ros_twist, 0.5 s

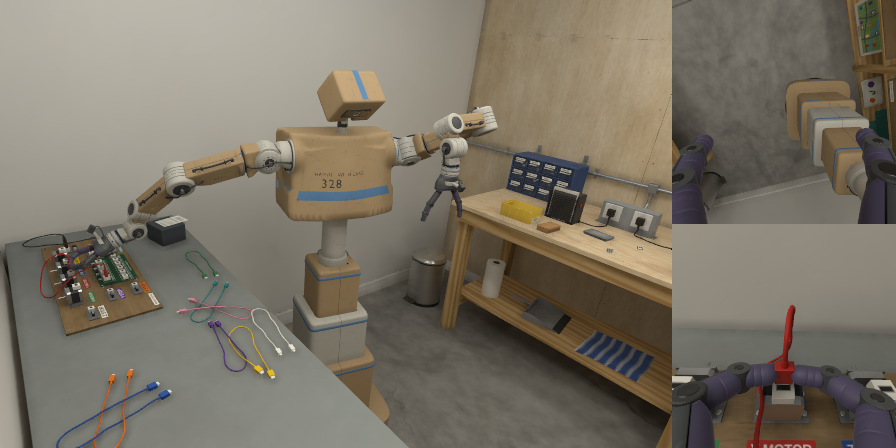R -42 -930 89, 21 -90 -39, -97 -23 0, 10, tips 0 -13 129, 0 14 130. L 314 262 294, 0 0 -100, 0 -100 0, 126, tips 0 75 146, 0 -74 147. Base. Camera 1447 -637 814, -85 37 -38, 38 92 6

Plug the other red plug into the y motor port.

right_twist: {linear: {x: 0.000, y: 0.001, z: -0.011}, angular: {x: 0.00, y: 0.00, z: 0.00}}
right_gripper: {position: 0.000}
right_thumb: {thumb_x: 0.000, thumb_y: 0.000, thumb_z: 0.000}
right_index: {index_x: 0.000, index_y: 0.000, index_z: 0.000}
left_twist: {linear: {x: 0.000, y: 0.000, z: 0.000}, angular: {x: 0.00, y: 0.00, z: 0.00}}
left_gripper: {position: 0.126}
left_thumb: {thumb_x: 0.000, thumb_y: 0.000, thumb_z: 0.000}
left_index: {index_x: 0.000, index_y: 0.000, index_z: 0.000}
cmd_vel: {linear: {x: 0.000, y: 0.000}, angular: {z: 0.000}}
